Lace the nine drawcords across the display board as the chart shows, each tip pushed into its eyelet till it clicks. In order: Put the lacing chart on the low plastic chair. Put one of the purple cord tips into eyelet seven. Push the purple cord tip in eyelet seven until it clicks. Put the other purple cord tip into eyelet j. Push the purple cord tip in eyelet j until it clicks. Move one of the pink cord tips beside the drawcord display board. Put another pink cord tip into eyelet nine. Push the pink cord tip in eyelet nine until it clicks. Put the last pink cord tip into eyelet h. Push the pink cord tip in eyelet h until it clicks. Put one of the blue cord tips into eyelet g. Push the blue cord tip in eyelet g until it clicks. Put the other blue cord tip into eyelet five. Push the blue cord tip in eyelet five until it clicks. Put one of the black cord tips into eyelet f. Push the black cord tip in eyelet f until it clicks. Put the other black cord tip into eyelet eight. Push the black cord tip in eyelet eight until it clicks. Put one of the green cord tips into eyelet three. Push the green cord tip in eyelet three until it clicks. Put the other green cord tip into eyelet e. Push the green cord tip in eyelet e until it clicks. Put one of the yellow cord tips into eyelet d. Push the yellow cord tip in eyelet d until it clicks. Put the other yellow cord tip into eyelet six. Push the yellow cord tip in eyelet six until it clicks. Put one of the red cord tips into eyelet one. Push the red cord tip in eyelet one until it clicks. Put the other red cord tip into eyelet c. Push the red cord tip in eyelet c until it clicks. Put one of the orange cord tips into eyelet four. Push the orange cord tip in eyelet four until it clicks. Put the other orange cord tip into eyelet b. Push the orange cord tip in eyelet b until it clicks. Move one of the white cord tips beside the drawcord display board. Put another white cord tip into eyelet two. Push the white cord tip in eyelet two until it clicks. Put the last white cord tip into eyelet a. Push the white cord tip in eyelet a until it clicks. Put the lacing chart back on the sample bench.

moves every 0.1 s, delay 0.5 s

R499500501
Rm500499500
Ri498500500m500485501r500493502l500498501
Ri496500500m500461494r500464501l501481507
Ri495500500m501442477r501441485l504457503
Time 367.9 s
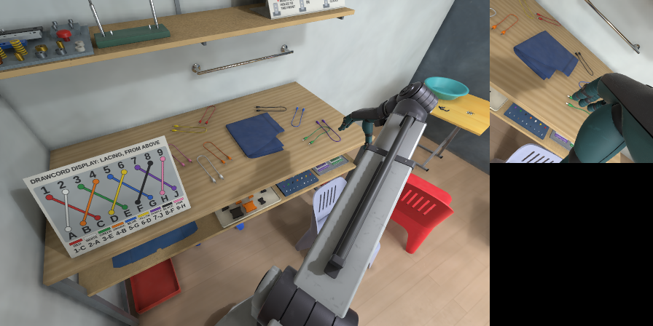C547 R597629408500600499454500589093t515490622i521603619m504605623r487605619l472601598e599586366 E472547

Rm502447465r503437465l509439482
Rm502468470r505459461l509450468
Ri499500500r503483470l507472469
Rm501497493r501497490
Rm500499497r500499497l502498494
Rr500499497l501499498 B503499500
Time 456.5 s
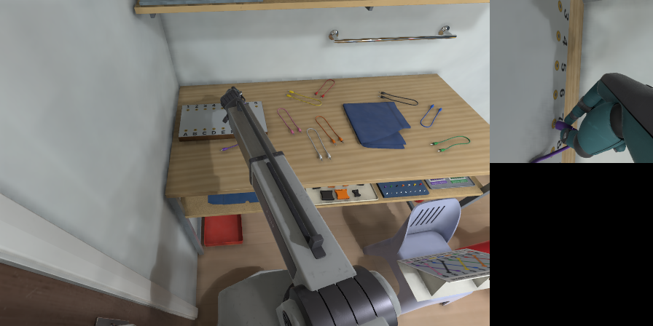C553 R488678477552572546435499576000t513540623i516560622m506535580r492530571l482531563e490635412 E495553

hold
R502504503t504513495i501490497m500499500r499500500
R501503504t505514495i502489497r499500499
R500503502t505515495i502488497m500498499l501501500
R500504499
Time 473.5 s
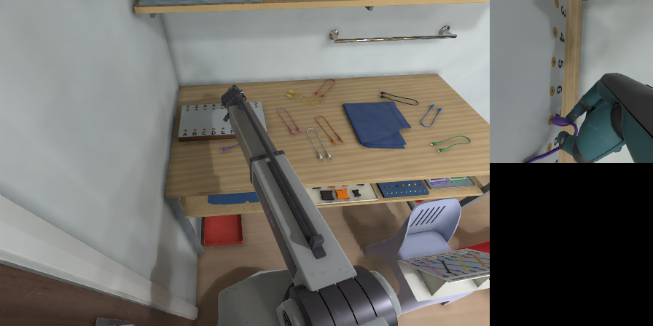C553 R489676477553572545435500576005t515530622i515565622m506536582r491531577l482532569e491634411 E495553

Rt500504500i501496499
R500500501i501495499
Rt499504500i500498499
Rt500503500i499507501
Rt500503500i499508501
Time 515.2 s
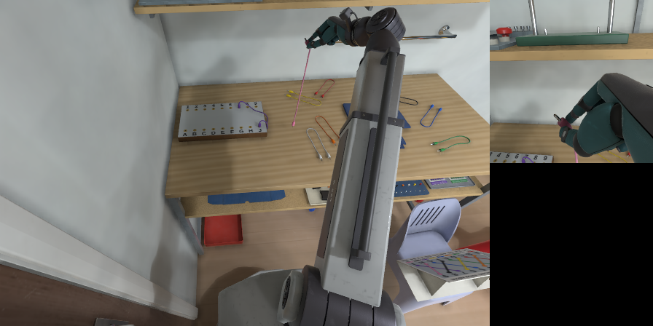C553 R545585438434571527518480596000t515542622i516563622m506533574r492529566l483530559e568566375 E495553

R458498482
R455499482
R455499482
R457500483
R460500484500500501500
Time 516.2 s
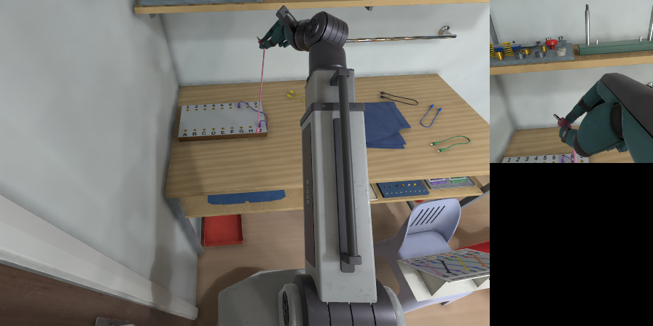C553 R505579421434568533525479594000t515542622i516563622m506533574r492529566l483530559e532565355 E495553

R485500494
R489500496
R493500498
R496500499
hold
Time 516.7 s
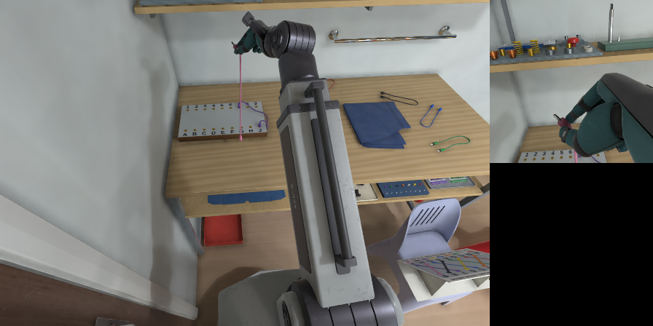C553 R489579414434568533526479594000t515542622i516563622m506533574r492529566l483530559e520566349 E495553

hold
hold
hold
hold
R502501502
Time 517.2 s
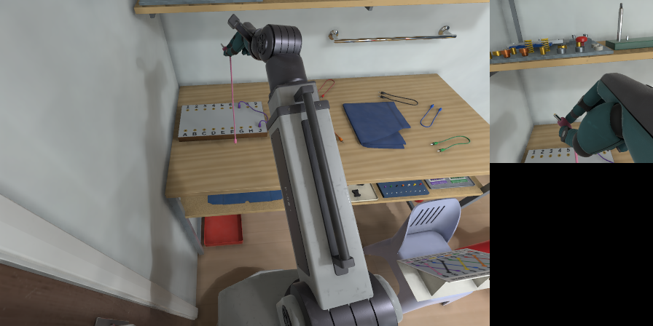C553 R484579412434568533526479594000t516542622i516563622m506533574r492529566l483530559e517566348 E495553

hold
hold
hold
hold
R501506501
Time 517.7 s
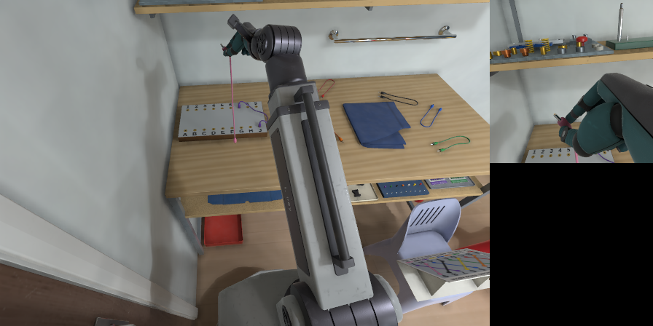C553 R484579412434568533525479594000t516542622i516563622m506533574r492529566l483530559e517566348 E495553

R501514501500500499500
R502522502499500498500
R504529504
R512535509498499498500
R520538513497499496500
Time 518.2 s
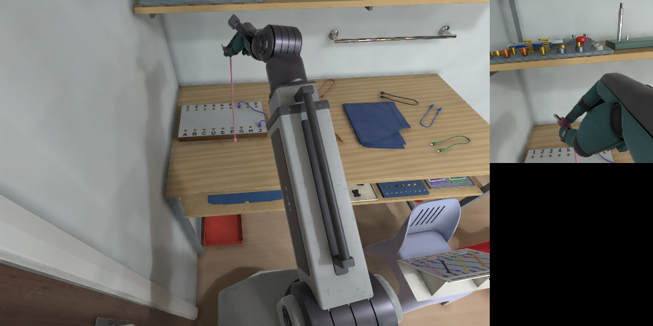C553 R484580412434568533525479594000t516542622i516563622m506533574r492529566l483530559e518567348 E495553

R532533513497499495500
R541526510497499494500
R546521505497498494500
R547519501496498493500
R547520499496498492500
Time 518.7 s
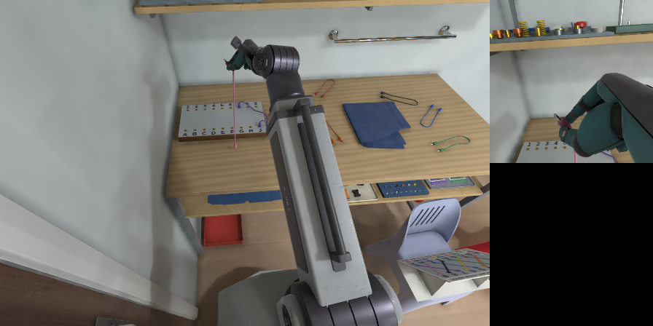C553 R487595415436571531524480595000t516542622i516563622m506533574r492529566l483530559e521578351 E495553

R545521499496498492500
R543523502496498491500
R542525506495497490500
R542526507495497490500
R541527507496497489500
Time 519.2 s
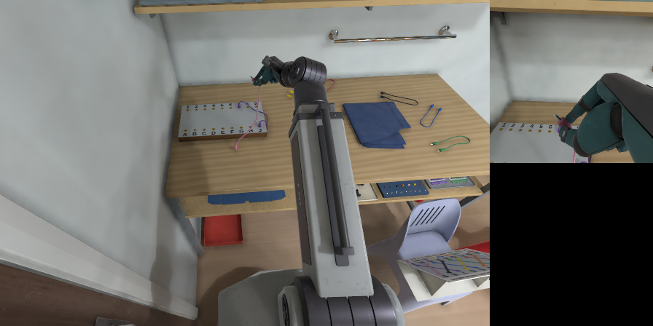C553 R510609417443579524518484597000t516542622i516563622m506533574r492529566l483530559e539584354 E495553

R540528506496497489500
R539529506495497489500
R538530506496496488500
R536532506496495487500
R525536505496495486500
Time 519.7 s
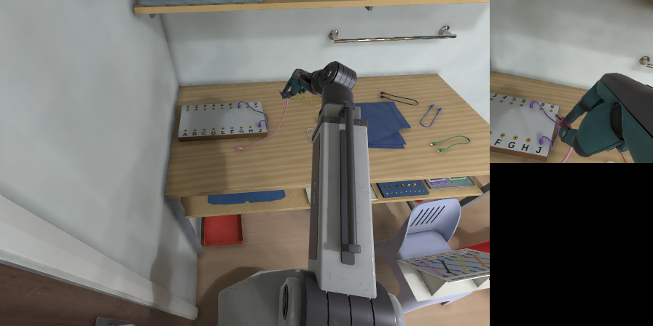C553 R534623418456589515510489599000t516542622i516563622m506533574r492529566l483530559e554590360 E495553

R511539505496495485500
R490539504496495485500
R473538503497495486500t500509496
R464537502498495488500
R462535502498495489500
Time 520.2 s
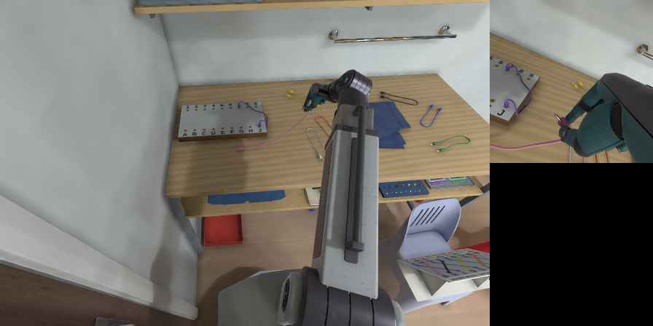C553 R555640421476597505500495600000t516542622i516563622m506533574r492529566l483530559e565599367 E495553

R462535502498496490500
R463535502499496491500
R468535502499496492500
R474534501499497494500
R482531501499498496500
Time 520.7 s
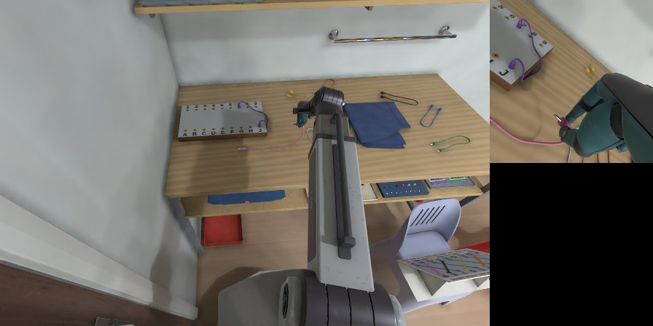C553 R546662422501600498490502599000t515542622i516563622m506533574r492529566l483530559e547613371 E495553

R490526501500498498500
R496518501
R500511500500500500500
R501505500
R501502501
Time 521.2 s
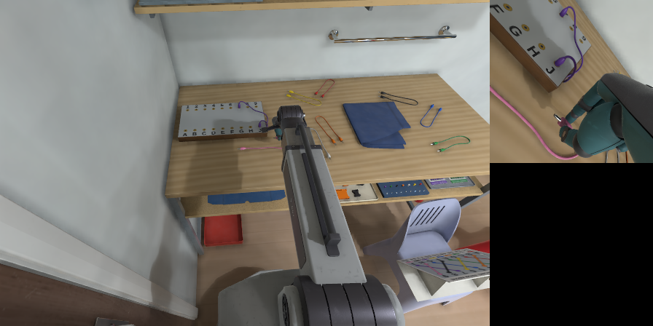C553 R529681422517599496484507598000t515542622i516563622m506533574r492529566l483530559e530627373 E495553

hold
hold
R500500501
hold
R501501501
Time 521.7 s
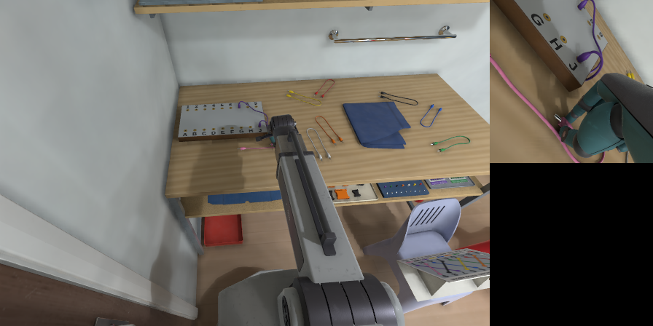C553 R527688422518598496483507598000t515542622i516563622m506533574r492529566l483530559e529632373 E495553

hold
R500500501
hold
hold
hold
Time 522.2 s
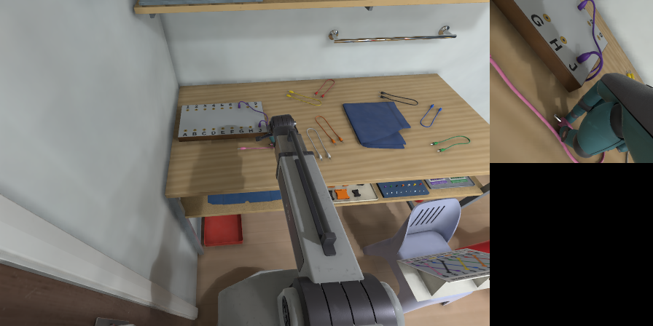C553 R527688423518598496483507598000t515542622i516563622m506533574r492529566l483530559e529632373 E495553

Rt502509497
Rt501504499i500497500r500500499
Rt500499500i500501500r500500501l501500500
Rr499500500l499500500
Ri500501500r500500499l499500500
Rt500500499i500501500r500500499l501500500
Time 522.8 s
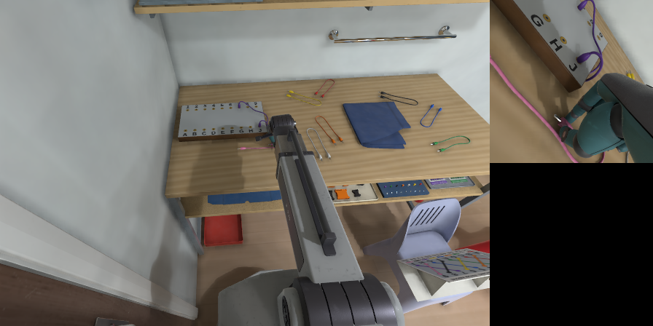C553 R527688423518598496483507598000t515542622i516563622m506533574r492529566l483530559e529632373 E495553

Rt500499500i500502500l501500500
Rt500496500i500504501
hold
Rt500496500i500502500m500501503r500500503l500500502
Rt500494500i499499500m500502508r499500503l500501505
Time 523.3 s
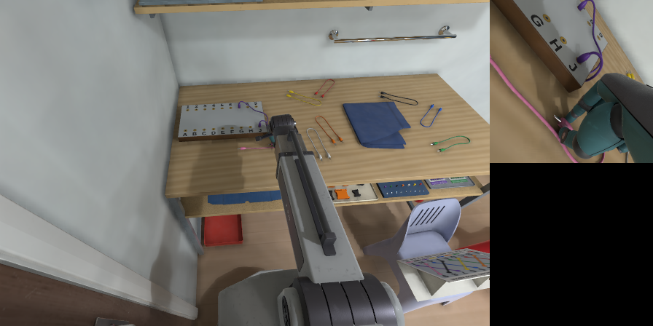C553 R527688423518598496483507598000t515540622i516565623m506533573r492529566l482530558e529632373 E495553

Ri500498500m500502506r499499506l500500505
Ri500497499m500502505r499500506l500501509
Rm500501503r500500505l500501507
Ri500498500m500501506
Rr500501502l500502504
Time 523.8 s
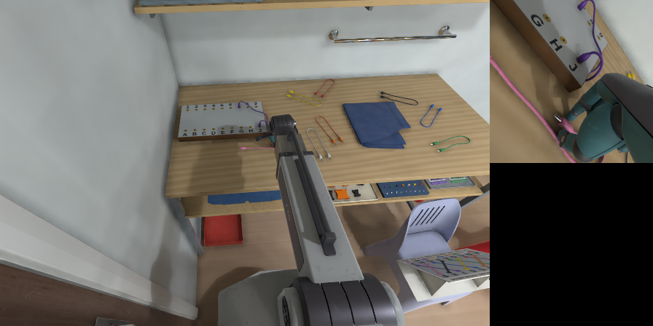C553 R527688423518598496483507598000t515535622i516568623m506533576r492529568l482530560e529632373 E495553

Rm500501504r500501502l500501502
Rl500501502
Rr499501502
hold
R501500500l501500501
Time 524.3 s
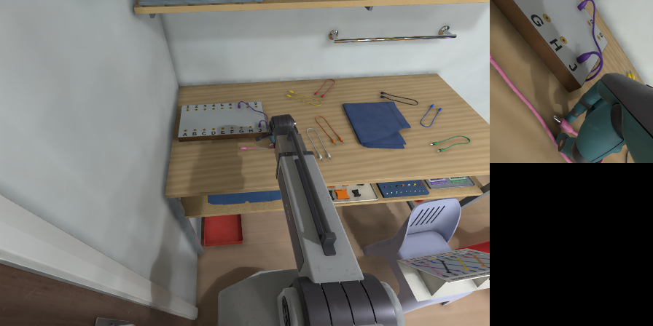C553 R527688423518598496483507598003t515532622i516565623m506535585r492530575l482531568e529632373 E495553

R501496500
R501492500
R503486501500500503500
R505482501499500507500
R507485501498501511500
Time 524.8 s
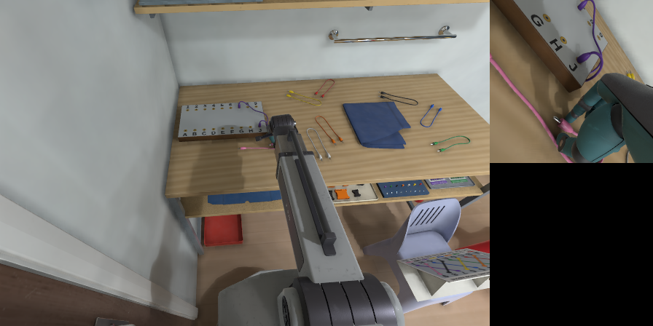C553 R527688422518598496483507598003t515532622i516564623m506536586r491531578l482532570e529632373 E495553

R509490502498501514500
R511494503498501516500
R511497503497501518500
R511499502497501518500
R511500502498501518500
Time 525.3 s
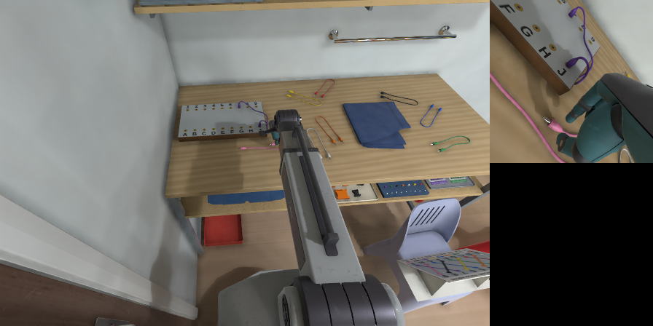C553 R529680422509599495483507598003t515532622i516564623m506536586r491531579l482532570e534626374 E495553

R511501502498501518500
R511503503497501518500
R511504503497501518500
R511504502498501517500
R510504502498501517500
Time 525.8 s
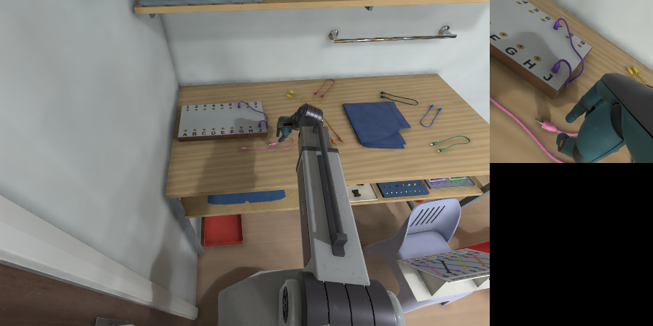C553 R533678423476597491483505598003t515532622i516564623m506536586r491531579l482532570e550627377 E495553

R510503502498501517500
R509504502498501514500
R507503502498500511500
R505503501498500509500
R503502501499500506500
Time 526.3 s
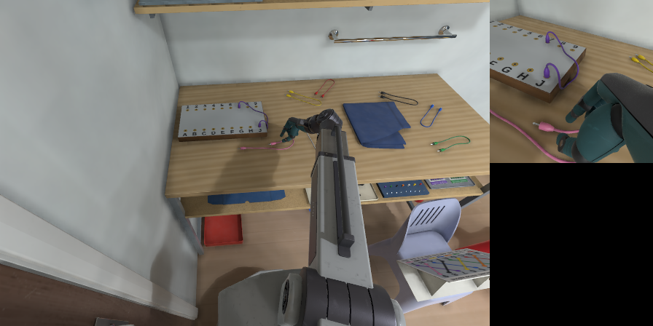C553 R537680424446583487483504598003t515532622i516564623m506536586r491531579l482532570e566635380 E495553

R501501501500500503500
hold
hold
hold
hold
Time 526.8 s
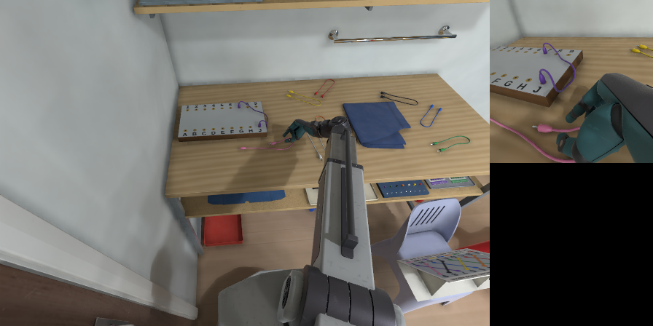C553 R540681425430570485483503598003t515532622i516564623m506536586r491531579l482532570e575642382 E495553

hold
R500500500
hold
hold
hold
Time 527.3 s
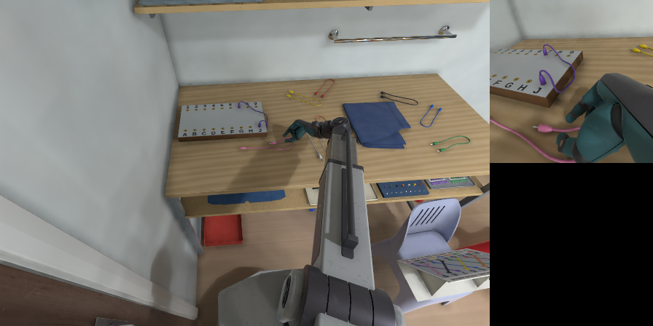C553 R540681425430569486483503598003t515532622i516564623m506536586r491531579l482532570e575642382 E495553

hold
hold
hold
hold
hold
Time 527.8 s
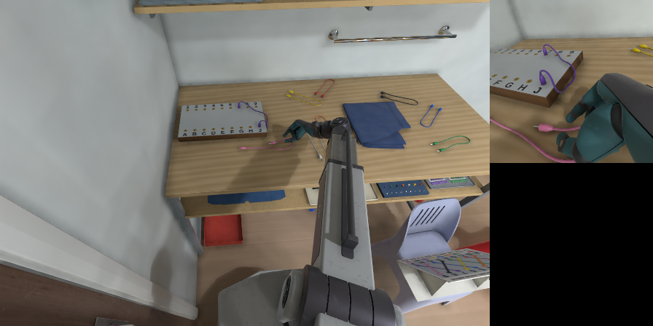C553 R540681425430569486483503598003t515532622i516564623m506536586r491531579l482532570e575642382 E495553

hold
hold
hold
hold
hold
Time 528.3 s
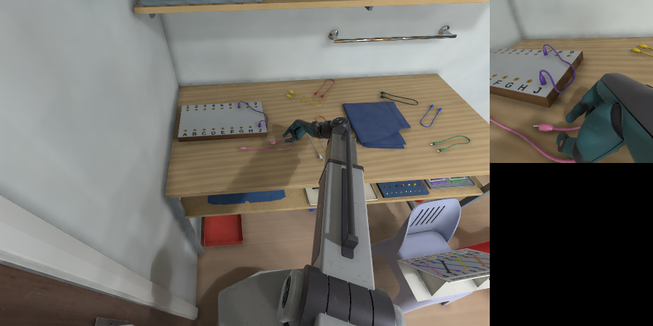C553 R540681425430569486483503598003t515532622i516564623m506536586r491531579l482532570e575642382 E495553

R493502501499499500500
R486505502499497500500
R480508503500495500500
R476510503500494500500
R479512502500496500500
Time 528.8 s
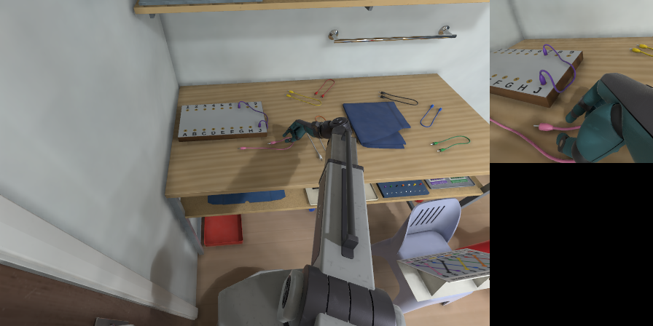C553 R540681425430569486483503598003t515532622i516564623m506536586r491531579l482532570e575642382 E495553

R485512501500497500500
R492509501
R496506501
hold
R500501500
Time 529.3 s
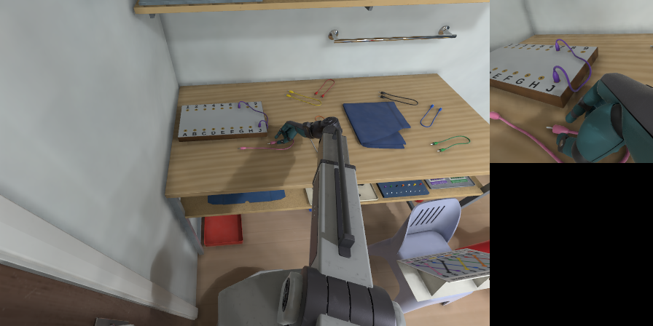C553 R530685425431569479475504597003t515532622i516564623m506536586r491531579l482532570e568646386 E495553

hold
hold
Rl500501501
hold
R500501500
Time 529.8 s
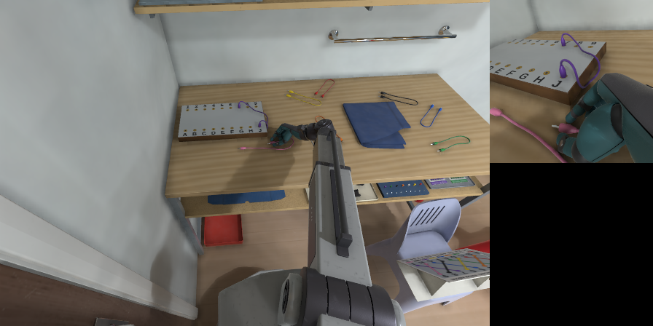C553 R527688425432570479474504596003t515532622i516564623m506536586r491531579l482532570e566648386 E495553

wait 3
Rt500501501i500498500
R500502501t500504500i501495499
Rt500505500
R499501500t500505500
Rt500504500i499503501
R500501501t500500499i499508501
R500501501t500505498i499501500m500500499r500500497l501500499
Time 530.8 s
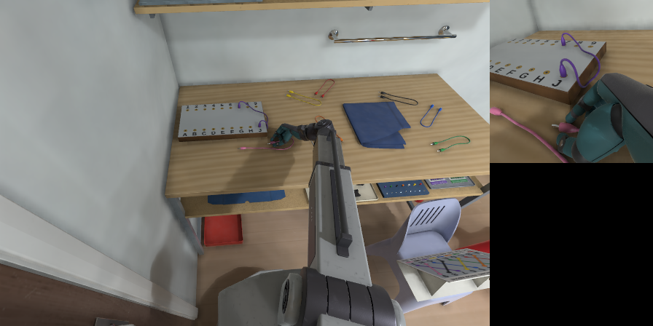C553 R527688425432570479474504596003t515532622i516563622m506536586r491531579l482533571e566648386 E495553

Rt500508497i500495499m500498496r501499496l501499496
Ri501493499
Rt500497501i500504501m500500501r500500501l500500502
Rt500503500i500498500m500501501r499500500l500500502
Rt501507498i501494499m500499497r500499496l500500498
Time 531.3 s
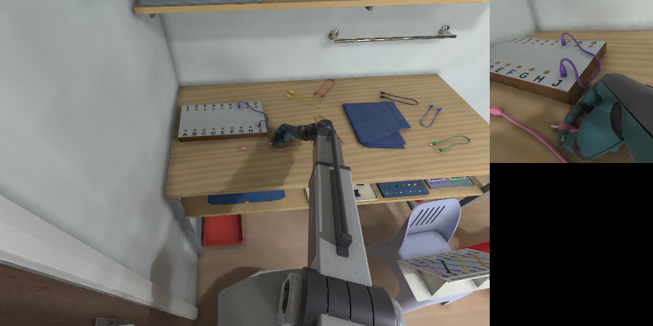C553 R527688425432570479474504596000t515537622i516565623m506536586r491531579l482533570e566648386 E495553

R500502501r500499496l501499496
Rt500508498i501493499m500498496r500499496
R500501500m500498496r500499496l501500496
Rm500499496r500499496l501500496
Rt500509497m500499496r500499496
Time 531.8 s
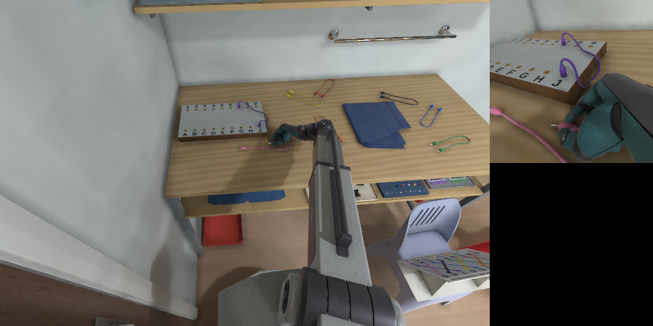C553 R527688425432570479474504596000t516539621i516563622m506536585r491531577l482532569e566648386 E495553

Ri501493498m500499496r500499496l500500497
Rm501499496r500499496l500500498
Rm501499496
Rm500499496r500500497
hold
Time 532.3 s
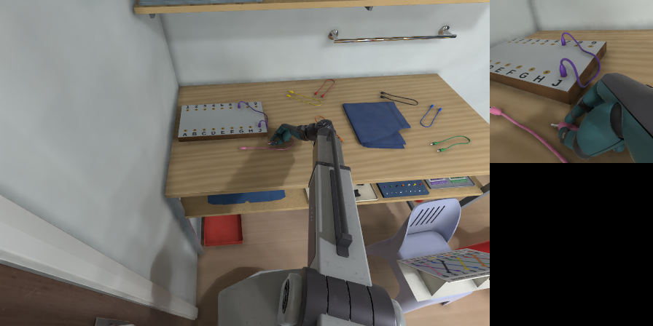C553 R527688425431570479474504596000t516540622i516562622m506534580r492529571l483531562e566648386 E495553

hold
R500500501
hold
R500499501
hold
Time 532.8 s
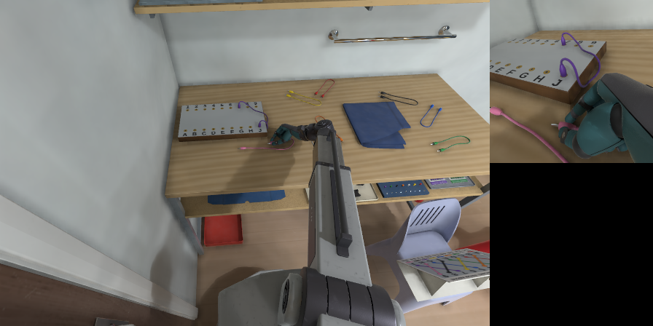C553 R527688425431569479474504596000t516541622i516562622m506533574r492528567l483531559e566648386 E495553

R500498500
R500496500
R500491500
R499485501
R497477501500501500500
R492471502501503500500
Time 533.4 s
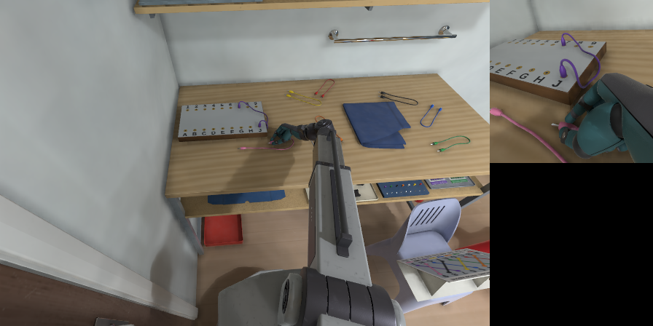C553 R527688425431569479474504596000t515541622i516562622m506533574r492528567l483531559e566648386 E495553

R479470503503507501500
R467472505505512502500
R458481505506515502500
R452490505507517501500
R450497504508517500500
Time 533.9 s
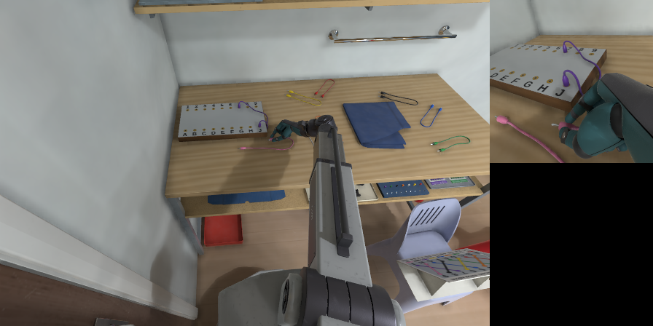C553 R526679425431570480475504597000t515541622i516562622m506533574r492528567l483531559e564639385 E495553

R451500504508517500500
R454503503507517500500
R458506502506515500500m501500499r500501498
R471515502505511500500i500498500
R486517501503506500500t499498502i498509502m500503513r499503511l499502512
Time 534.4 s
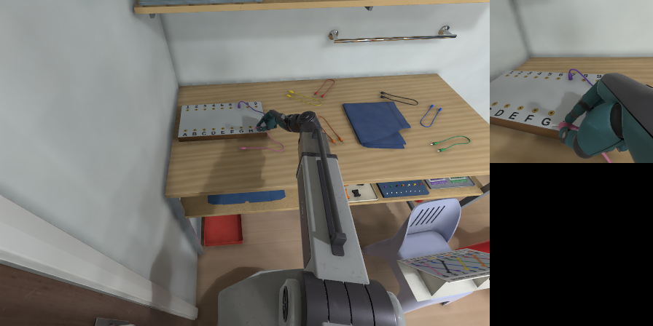C553 R505669429428570504499493600000t515541622i516562622m506533574r492528567l483531559e539634373 E495553

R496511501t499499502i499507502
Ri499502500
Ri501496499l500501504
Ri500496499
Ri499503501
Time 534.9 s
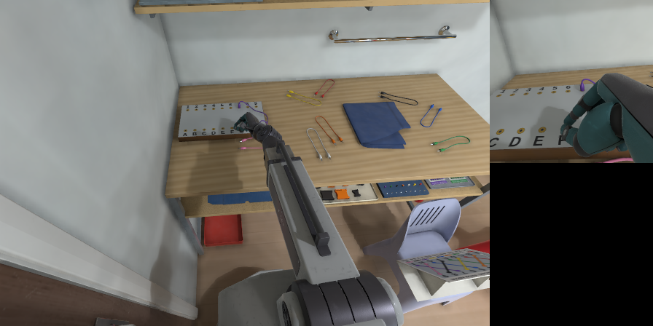C553 R485673431433568530524482595000t516545620i517557621m507533574r492529567l483531559e518641365 E495553

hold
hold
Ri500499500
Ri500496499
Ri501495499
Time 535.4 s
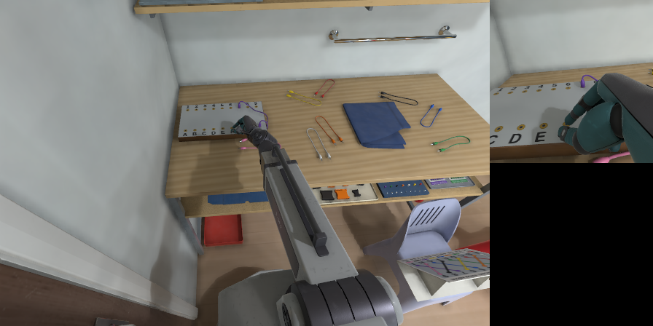C553 R484674431433568531525482595000t517542623i516560621m506535583r491532578l482533570e518641365 E495553

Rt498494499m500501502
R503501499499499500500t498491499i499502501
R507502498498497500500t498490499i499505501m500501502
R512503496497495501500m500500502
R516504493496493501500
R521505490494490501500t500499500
